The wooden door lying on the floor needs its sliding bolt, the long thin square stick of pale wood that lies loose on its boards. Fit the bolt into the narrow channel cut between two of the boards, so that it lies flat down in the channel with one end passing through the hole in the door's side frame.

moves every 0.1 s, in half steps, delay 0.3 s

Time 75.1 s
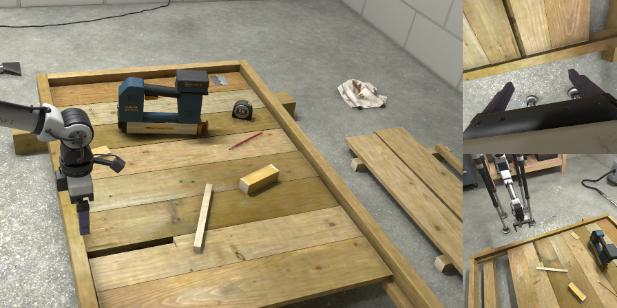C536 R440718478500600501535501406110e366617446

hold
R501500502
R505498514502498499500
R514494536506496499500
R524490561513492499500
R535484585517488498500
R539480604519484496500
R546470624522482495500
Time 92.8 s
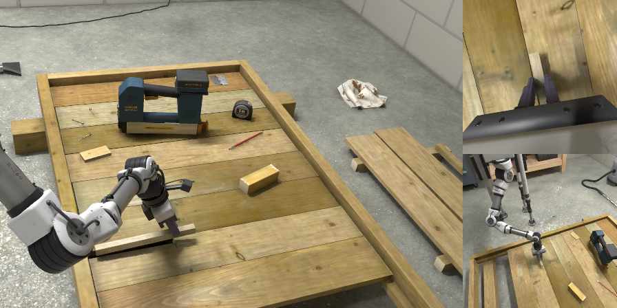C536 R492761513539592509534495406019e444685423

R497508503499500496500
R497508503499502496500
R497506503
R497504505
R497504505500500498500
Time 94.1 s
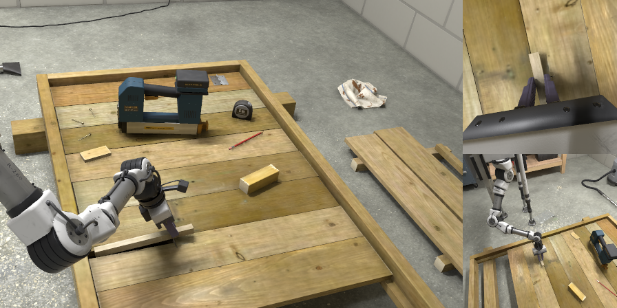C536 R491764514541590510534494406019e443686425

R497508495506500499500
R497508495506500499500
R495506495
R495504497502500500500
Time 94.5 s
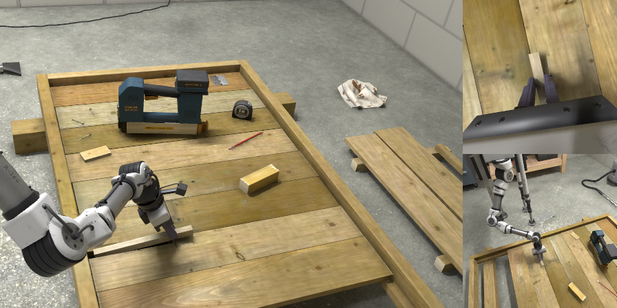C536 R490765514542590514534499406019e441687423

R495502497
R493502496500500502500
R493502496
R492502498499500504500
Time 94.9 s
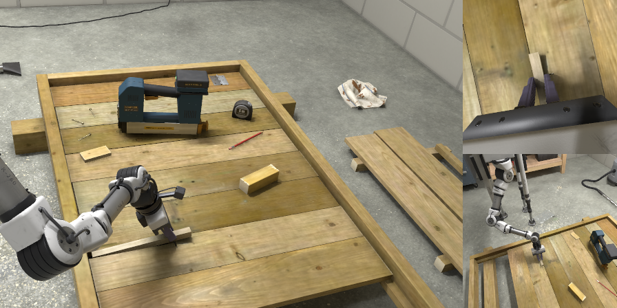C536 R489766513542590515534500406019e440688421

R493502496
R491502496
R491502496500500502500
R490500498
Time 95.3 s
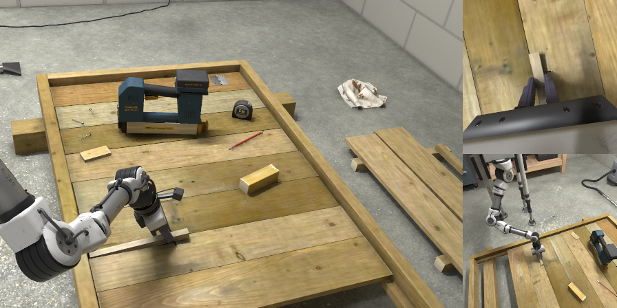C536 R487766512540590515534500406019e440688421

R491500496
R489500495
R489500495
R490500498
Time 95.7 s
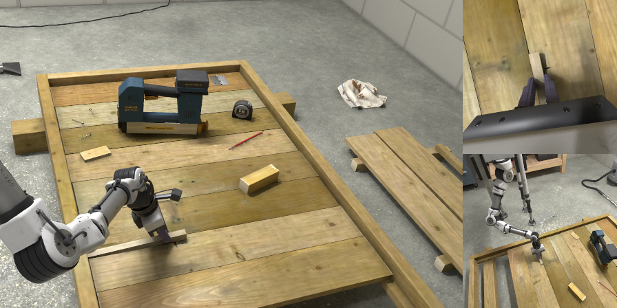C536 R485767512539591515534500406019e439688420

hold
hold
hold
R489502495498500501500e503496495
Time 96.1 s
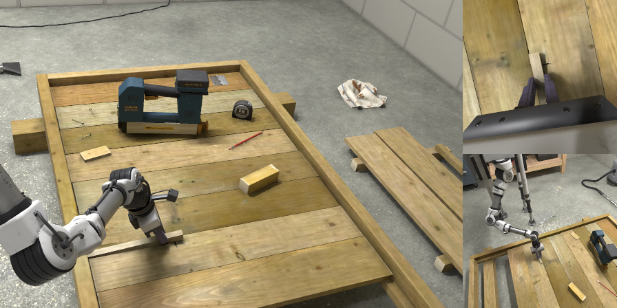C536 R484767511539591515534500406019e438688419

R476502490e498496489
R468502488
R470502489
R472504489500500502500
R473506492499500504500
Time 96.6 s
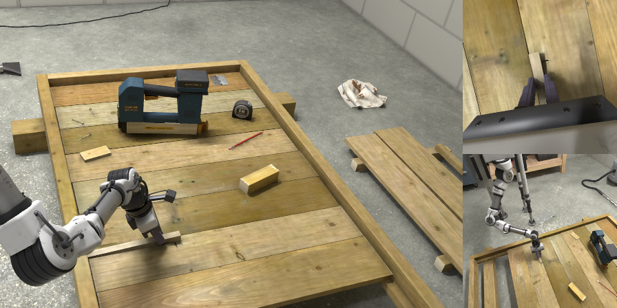C536 R481767510539591514534500406019e437688417

R477508492499500504500
R477508492499500506500
R481508493497500505500
R487508495
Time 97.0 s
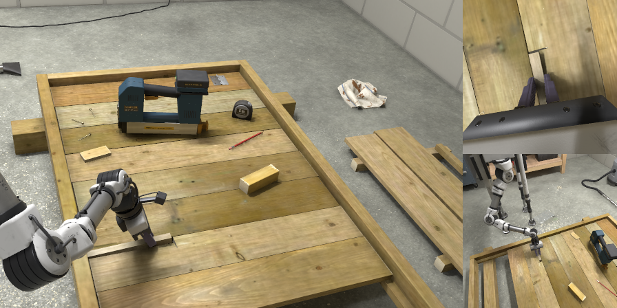C536 R475768508538592514534500406019e435688415

hold
hold
hold
R500500500500500500518
